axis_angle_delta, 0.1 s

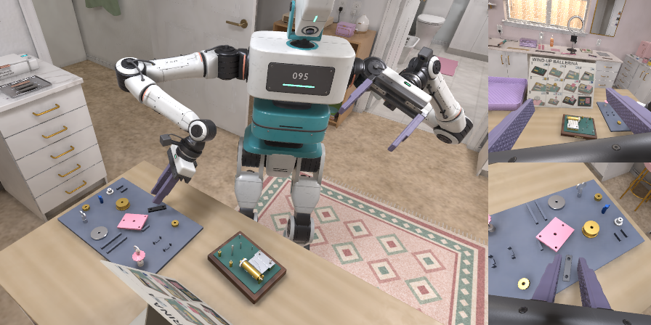R 418 -406 871, 23 -53 -82, -92 -39 0, 29. L 450 132 1192, 72 -63 -30, -56 -77 29, 128. Base. Camera 1086 -131 1562, -78 -2 -62, -7 100 6

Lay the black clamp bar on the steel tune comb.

right position: 0.3 -0.5 -2.1
left position: 0.0 0.0 0.0
base: 0.0 0.0 0.0
